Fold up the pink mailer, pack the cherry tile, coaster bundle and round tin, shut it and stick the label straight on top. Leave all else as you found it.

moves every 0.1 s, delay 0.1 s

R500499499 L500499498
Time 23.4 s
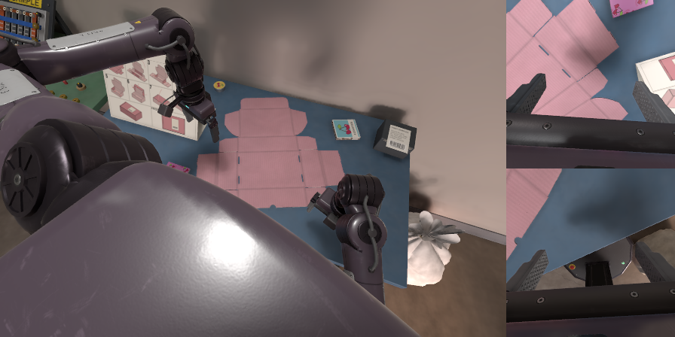C560 R552655295500600500574500433110e546621207 L461636364500600500426500567110e403554322 E542560

R501499500501499499500
R506499503503497497500
R513498510506494494500
R520496518509490489500
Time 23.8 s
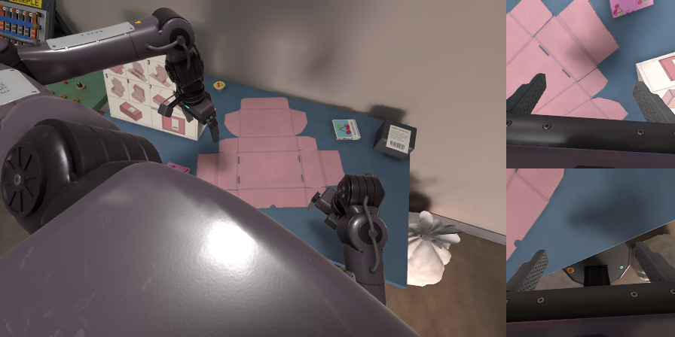C560 R556654299507600507579498438110e549621207 L461636364500600500426500567110e403554322 E542560

R525493524512485485500
R528490530514481483500
R528488533516476482500 L500499499
R526486532516472481500
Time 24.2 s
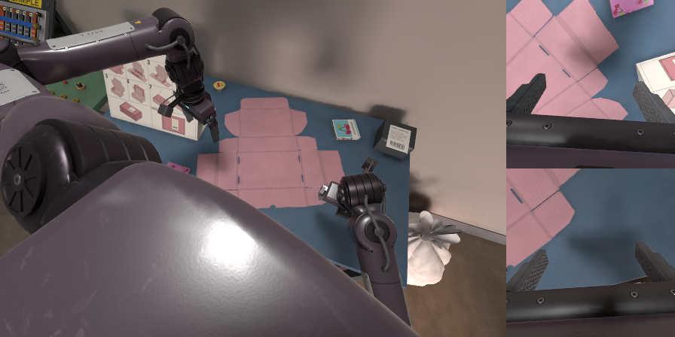C560 R567651311525592529591488460110e565618207 L461636364500600500426500567110e403554322 E542560

R522486529514468482500e549482498
R517490522510466484500e551476498
R515497510506465486500e551471494
R514503497502465488500e549467490
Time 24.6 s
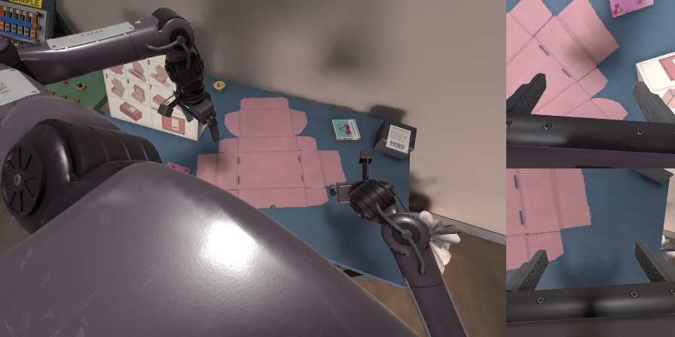C560 R575647321525579556594467505110e587608205 L461636364500600500426500567110e403554322 E542560

R516508483496466492500e544464488
R520512469491470495500e539461487
R524514457488475498500e534461484
R526513449486479501500e528462483
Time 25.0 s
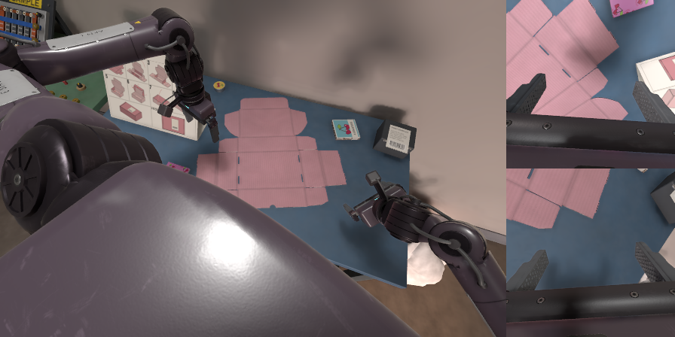C560 R585653307503585552576464554110e605591198 L460636364500600500426500567110e403554322 E542560

R526509445485484503500e521465483
R525505445485489504500e516468485
R521501449486492504500e512473487
R517499456488495504500e508479490
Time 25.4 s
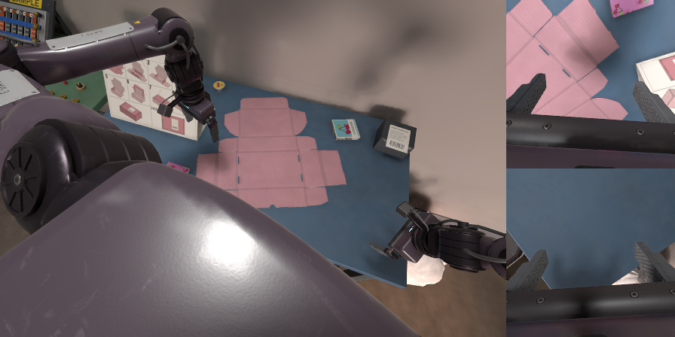C560 R594655286492594535568479571110e612577190 L460636364500600500426500567110e402554322 E542560

R512498466491498504500e505484493
R507498478494499503500
R503498490
R501499496499500500500
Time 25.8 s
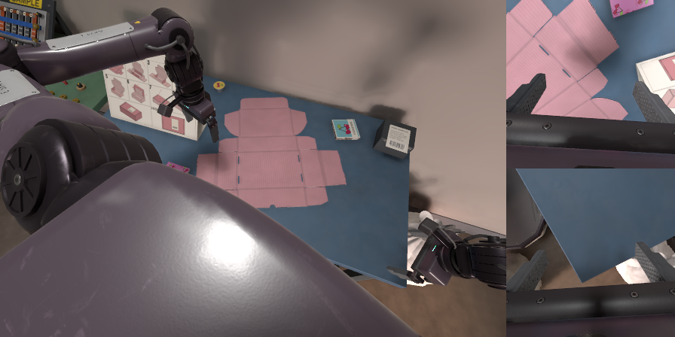C560 R598654276488596525566489574110e614572186 L460636364500600500426500567110e402554322 E542560

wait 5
R500499498
hold
hold
hold
hold
L500500498
L500501497500501500500
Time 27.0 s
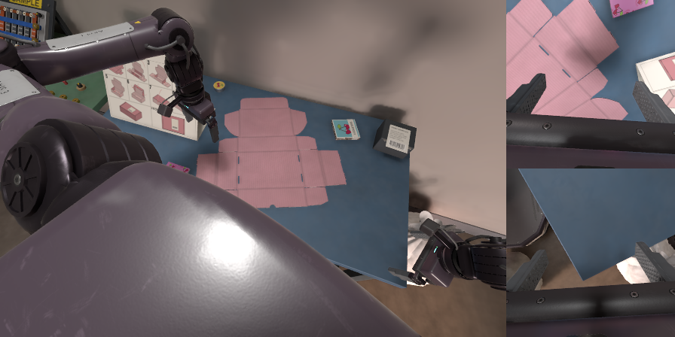C560 R598654276488596525567489574110e614572186 L460636364500600500426500567110e402554322 E542560

L500503496500502499500
L501505495500502499500e500505499
L502507493500502499500e500506499
L504508493500503498500e501508499
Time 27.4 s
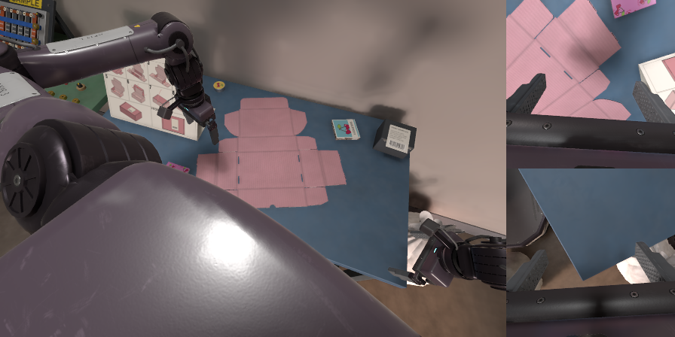C560 R598654276488596525567489574110e614572186 L461638362501600500428501570110e402556321 E542560

L505510491499504498500e501509499
L508512490499505497500e502511499
L510514488499506497500e502511499
L514514486499506496500e503511500
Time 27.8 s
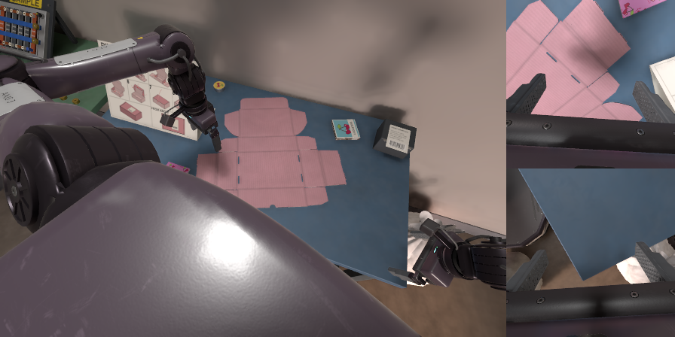C560 R598654276488596525567489574110e614572186 L464644359505600498433505574110e402562319 E542560

L518515484499507496500e504515500
L522515483499509495500e506518500
L527515481499511494500e508519501
L531515479499512494500e510520503
